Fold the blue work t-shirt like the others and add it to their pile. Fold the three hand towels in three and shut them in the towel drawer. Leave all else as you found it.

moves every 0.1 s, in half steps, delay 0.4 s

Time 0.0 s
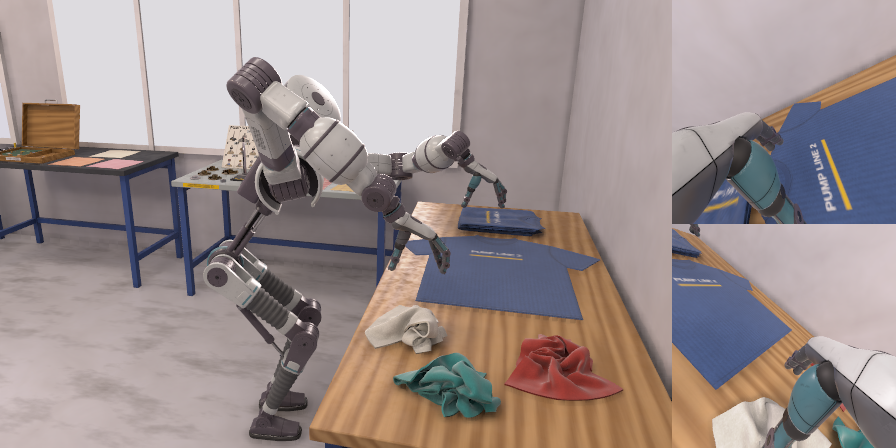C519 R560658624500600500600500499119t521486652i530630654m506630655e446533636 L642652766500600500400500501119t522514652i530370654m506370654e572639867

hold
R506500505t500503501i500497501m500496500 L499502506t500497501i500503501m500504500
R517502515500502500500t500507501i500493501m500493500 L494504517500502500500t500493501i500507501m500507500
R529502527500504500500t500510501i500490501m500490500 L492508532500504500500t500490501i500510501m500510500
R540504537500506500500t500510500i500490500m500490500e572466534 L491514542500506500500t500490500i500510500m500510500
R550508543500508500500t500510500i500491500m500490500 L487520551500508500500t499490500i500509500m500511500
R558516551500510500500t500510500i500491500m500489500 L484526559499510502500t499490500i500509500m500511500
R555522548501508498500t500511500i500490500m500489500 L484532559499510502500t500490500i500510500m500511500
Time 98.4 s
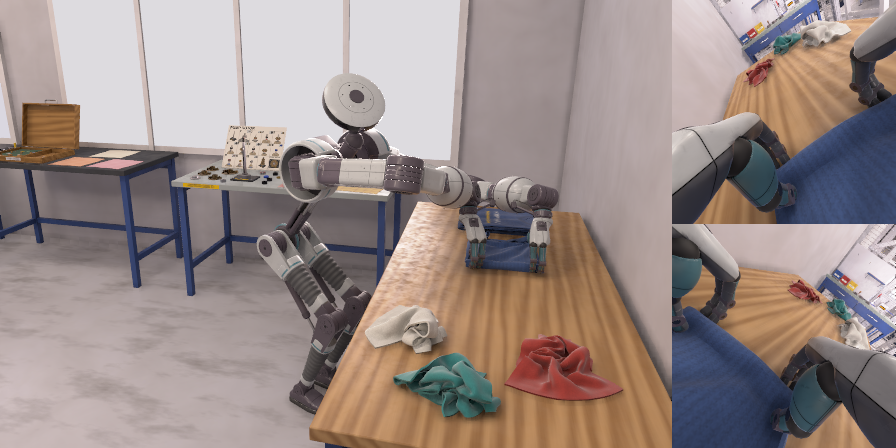C519 R627695724500600504499504400036t522527653i530584654m506583654e554603672 L678695714501600504519496598032t521471654i530419655m506419655e647659840

R501508498i500495500m500496500 Li500507499m500506499
Ri500495500m500496500 L501508498i500508499m500506499
R500506500i500494500m500495500 Li500507499m500506499
Ri500494500m500495500 Li500507500m500505500
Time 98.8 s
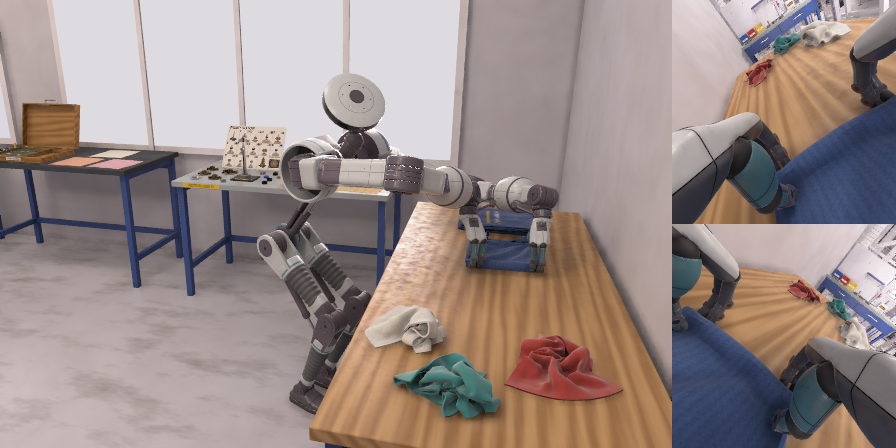C519 R627695724500600504499504400031t522527653i530578655m506577654e554603672 L678695713501600504519496598026t521472653i530426655m506426655e647659840

Ri500493499m500495500 Li500507499m500505500
Ri500493499m500495500 Lm500506500
Ri500493499m500495500 Lt501494500i500506498m500502499
Ri500494500m500495500 Lt502481497i500510496m501504497
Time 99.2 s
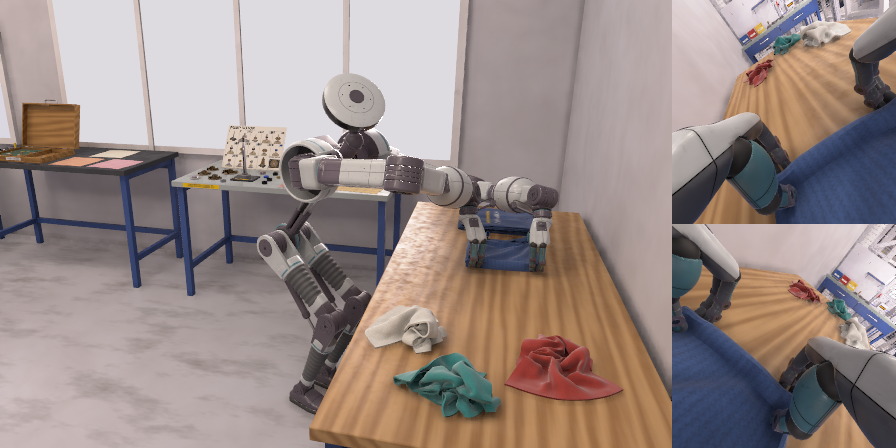C519 R627695724500600504499504400025t522527653i530573655m506572654e554603672 L677695713501600504519496598021t521473653i530432655m505432655e646659839

Ri500494499m500495500 L502508501t503468492i499516493m501508495
Rt500504500i500496499m500499499 Lt504460487i498520490m501511495
R503508499t501517497i499490496m500496497 Lt504462487
Rt502530493i498483493m501492496 Lt504462487m501508496
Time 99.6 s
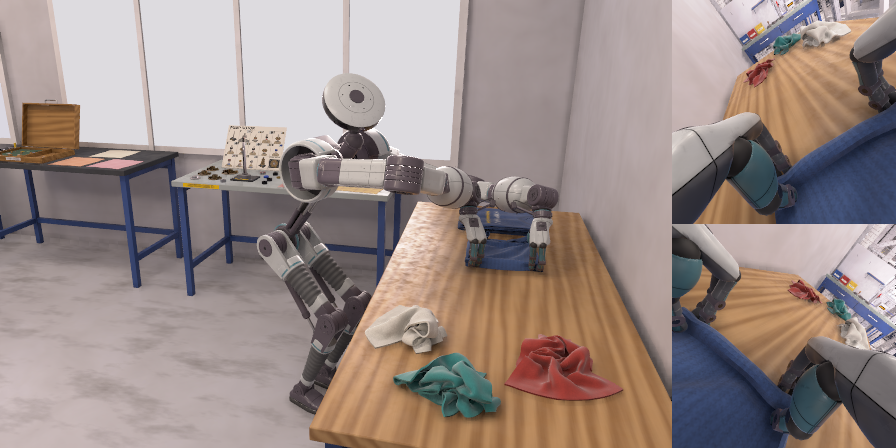C519 R627695724500600504499504400019t522527653i530566655m506566655e554603672 L677695713501600504519496598014t521472654i530441654m505436654e647659840

Rt504538488i498478489m501488495 L501508498t504462487m501509496
Ri500479490 Lt504462487
Rt504534488i501479490m501490495 Lt504462486
Rt504535488m501489495 Lt504461486m500510495
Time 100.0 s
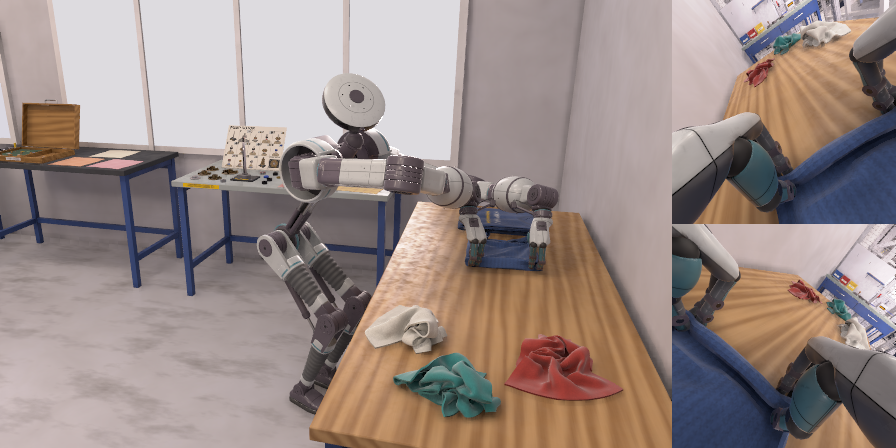C519 R628695724500600504499504400009t521532653i530560654m506562653e554603672 L678695714501600504519496598004t521467653i530444653m506441652e647659840

Rt503536488 Li498519490
Rt503537487 Lm501509495
hold
Ri499478489
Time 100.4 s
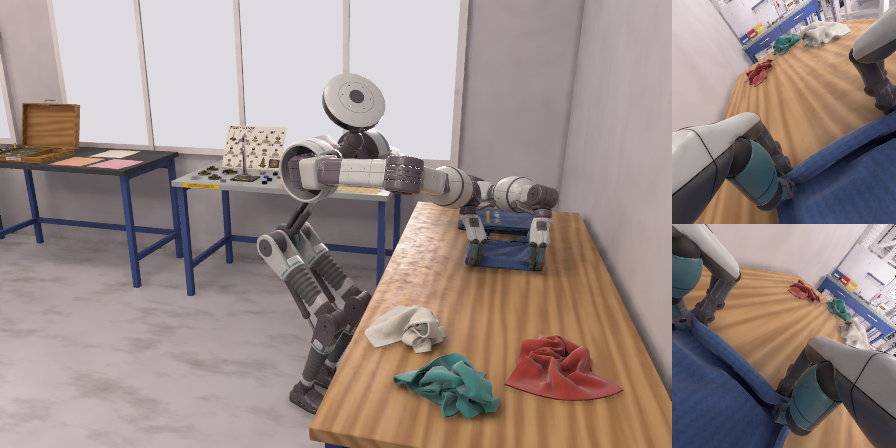C519 R628695724500600504499504400004t522535653i529559654m506560653e554603672 L678695714501600504519496598003t522466653i530443653m507442653e647659840

hold
hold
R501506498
hold
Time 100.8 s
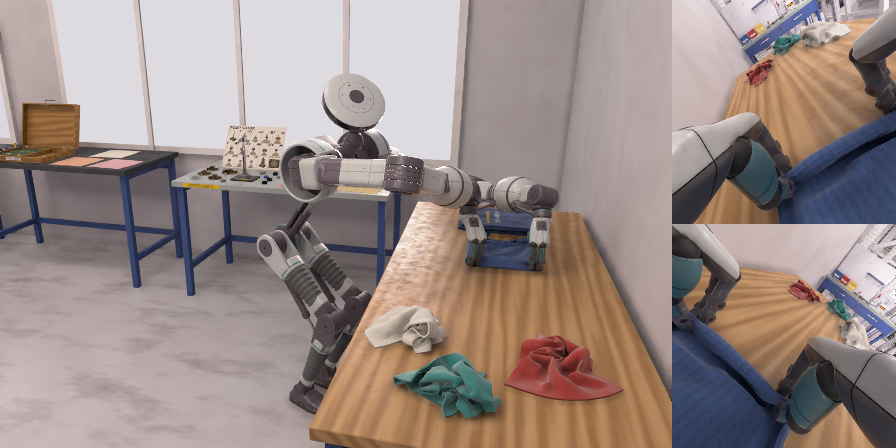C519 R628695724500600504499504400003t522536653i529559654m504560654e554603672 L678695714501600504519496598003t522465653i530442653m507442653e647659840

hold
R500508500
hold
L501508498
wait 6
R499500497 L501502498
R499494497497500501500 L501494498497500501500
R501484498t504537486 L501484498
R500474500497498501500 L502476501497500501500
R499464502497498501500 L502466501497500501500
R499456502496498500500e496462505 L502458501496500500500
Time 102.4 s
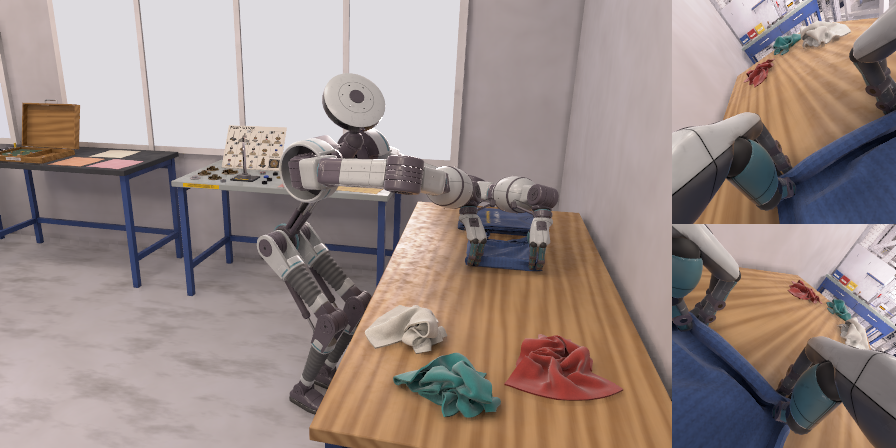C519 R627695724500600504499504400003t522536653i529559654m504560654e554603672 L678694713501600504519496598003t522465653i530442653m507442653e647659840

R499448502496496500500e500432520 L502450501495500502500
R499442502496496500500e495426520 L501444503
R500442504e493444514 L500442504497500501500
R502442505497500501500 L502442505496500500500
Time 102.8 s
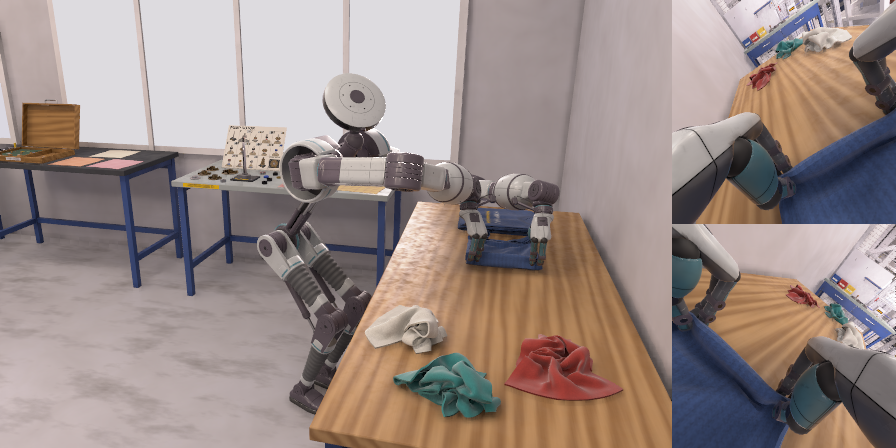C519 R627688724500600502500502400003t522536653i529559654m504560654e553598673 L678688713500600501519498598002t522464653i530442654m507441653e647656840

R503440508495500502500 L503442508496500500500
R503442512e499444526 L504442511496500503500
R506440516496500500500e498428537 L506440516496500503500
R504440520496500500500e500442533 L507440519497500501500
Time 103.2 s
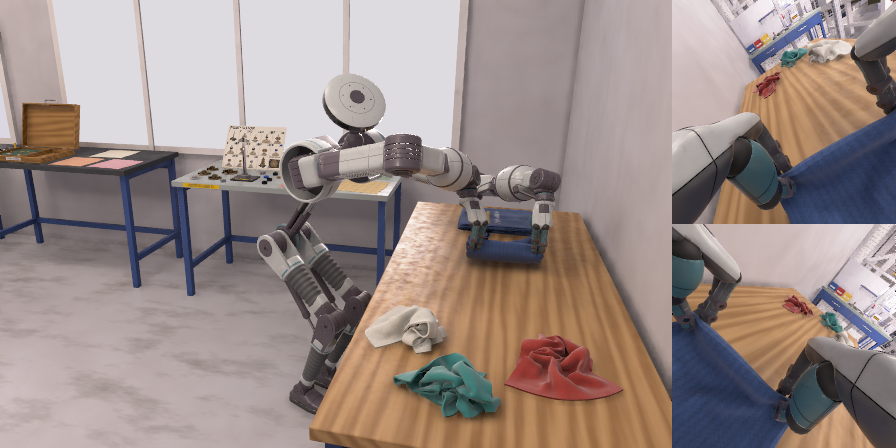C519 R628676725500600499502499400003t522536653i529560654m504560654e552585676 L678676714500600498519502598002t522464653i530442654m507441653e649652841

R503442521496500500500e500460524 L506442520497500501500
R507442519e501468522 L506442520496500500500
R506446520497500501500e502472523 L506446520496500500500
R507446523496500500500e503470526 L505446522497500501500
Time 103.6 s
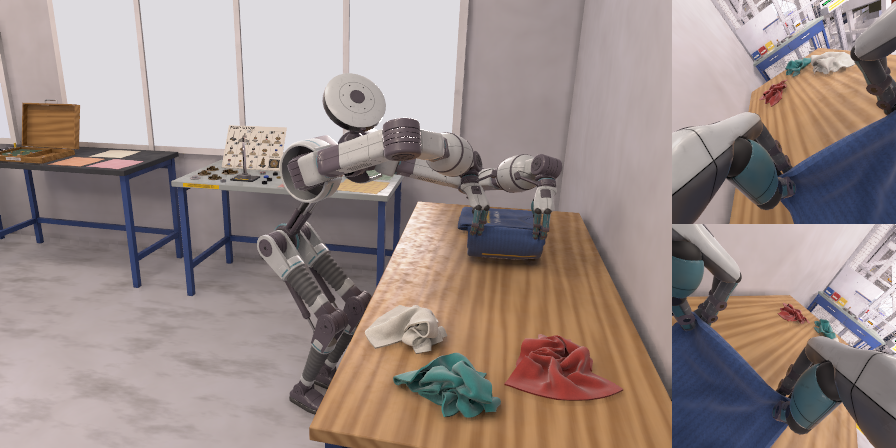C519 R628663727500600495502495400003t522536653i529560654m504560654e552573683 L679663717499600495519505598002t522464653i530441654m507441653e650647843

R507446523496500500500 L507446523497500501500
R507448523496500500500 L507446523497500501500
R506450525 L507450523497500501500e504476515
R506450525497500501500 L506450525497500501500e503474517
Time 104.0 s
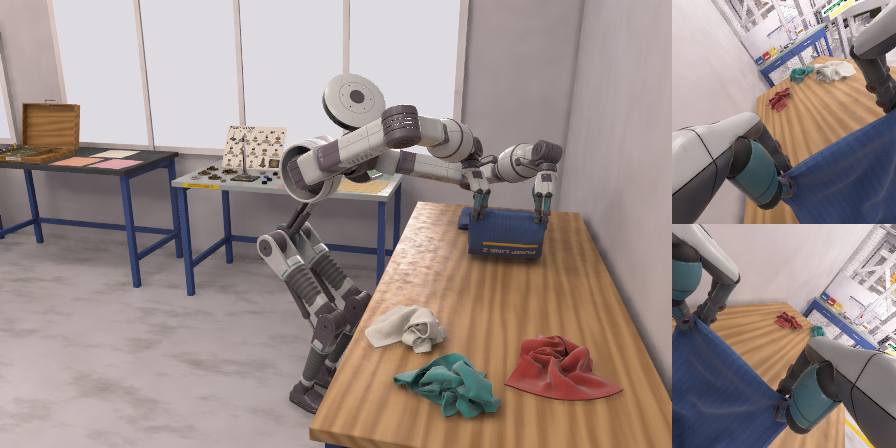C519 R629652731499600493502493400003t522536653i529560654m504560654e552567686 L680652720499600492519508598002t522464653i530441654m507441653e651644845

R507450528 L507450528497500501500
R508450530496500498500 L508450530497500501500
R508452530 L509452533497500501500
R508454535497500501500e506474538 L509452533497500501500
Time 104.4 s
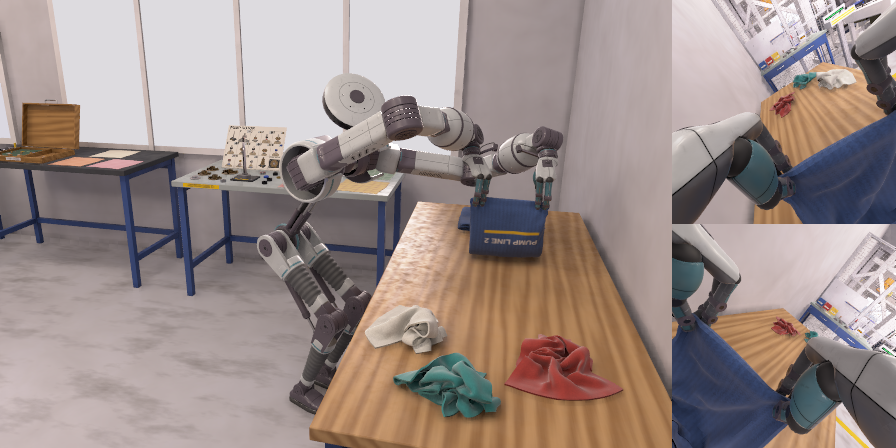C519 R631639737500600490502490401003t522536653i529560654m504560654e553560693 L682639726498599490519510598002t522464653i530441654m507441654e652638849

R509454537497500501500 L511452534497500501500
R511452538496500500500 L511454538497500501500
R511454538 L510452540497500501500
R510454540498500499500 L510454540497500501500e501474522
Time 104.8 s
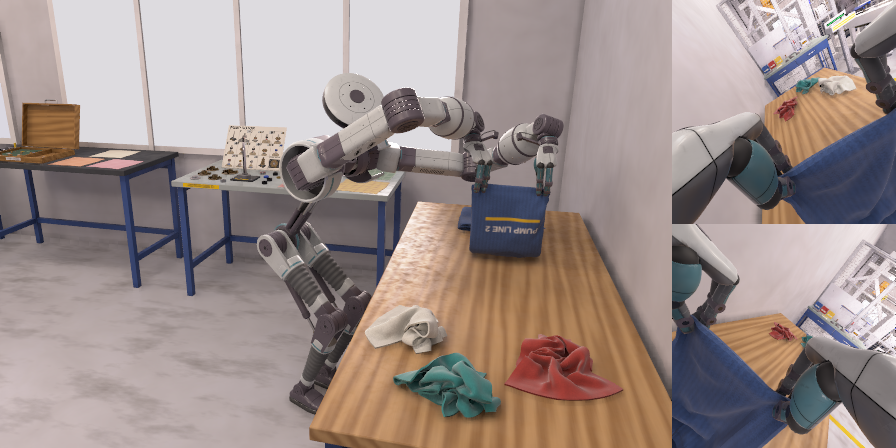C519 R633628743500599488502488401003t522536653i529560654m504560654e554555700 L683628733498599488519513597002t522464653i530441654m507441654e652634852

R512456541496500498500 L512456541497500501500
R511458543496500500500e507474552 L511458543
R509462542e502470552 L512462541497500501500
R509468537498500499500e500474547 L509468537
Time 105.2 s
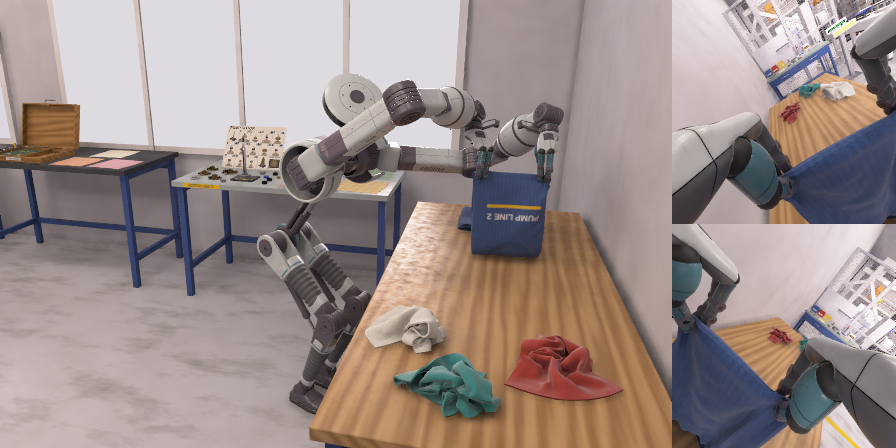C519 R635618752499599486502486401003t522536653i529560654m504560654e556550709 L686618741497599485519515597002t522464653i530441654m507441654e652630857

R508474530498500499500e499480539 L508474530
R507478523e500484533 L507478523500500500500
R506484516e499486526 L506484516
R503490512 L503488512
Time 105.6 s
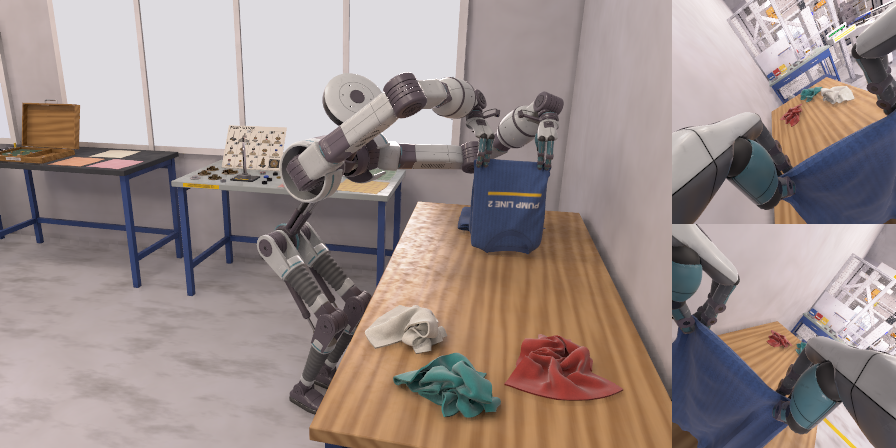C519 R637610760499599484501484401003t522536653i529560654m504560654e557546717 L688610749497599483519517597002t522464653i530441654m507441654e652627860

R501494507
R499496502498500499500
hold
R500500500 L500500500
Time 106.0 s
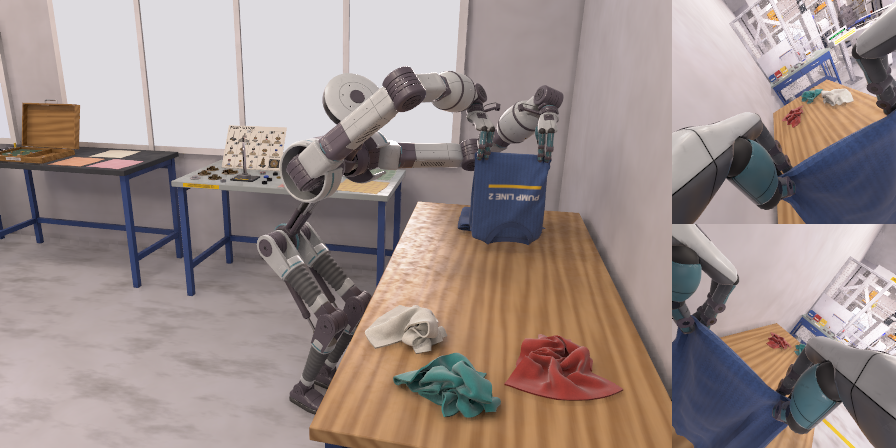C519 R639605765500599483501483402003t522537653i529560654m504560654e557542725 L689605755496598483519518597002t522464653i530441654m507441654e652624863

hold
hold
R500500500
hold
